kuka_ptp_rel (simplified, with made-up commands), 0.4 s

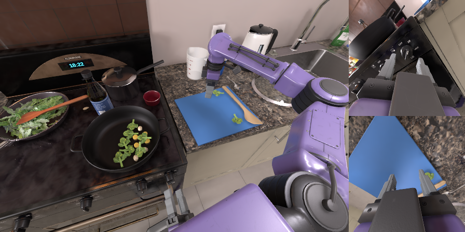R joints 102 67 82 86 -47 -114 5, 534 -414 989, 0 1 -100, 79 -61 -1, 61. L joints -12 13 94 106 106 -90 64, 238 -90 848, 99 -17 0, -11 -63 -77, 56. Torso joints 733. Base. Head -26 50. Camera 120 -34 1445, 58 -28 -77, -44 -90 0

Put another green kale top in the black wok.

R: PTP_REL {A1 -3.72, A2 -2.14, A3 2.10, A4 -11.61, A5 -2.18, A6 1.12, A7 -17.62}
L: PTP_REL {A1 -0.01, A2 0.02, A3 0.02, A4 -0.17, A5 -0.05, A6 -0.02, A7 0.22}
SET_torso({t1 1.1})
